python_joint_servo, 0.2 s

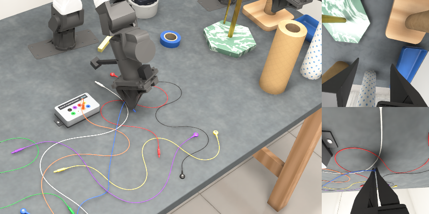R joints 5 0 131 21 82 -19, 376 -260 817, 44 18 -88, -44 90 -3, 5. L joints 0 2 99 77 89 4, 306 293 935, 4 -2 -100, -6 100 -3, 75. Camera 1188 -828 1793, -55 45 -70, 53 84 12
right.servo_j([0.093, -0.006, 2.293, 0.374, 1.427, -0.329])
right.gripper.move(0.005)
left.servo_j([0.002, 0.037, 1.727, 1.343, 1.546, 0.061])
left.gripper.move(0.075)

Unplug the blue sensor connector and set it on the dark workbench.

right.servo_j([0.090, -0.009, 2.323, 0.290, 1.413, -0.290])
right.gripper.move(0.000)
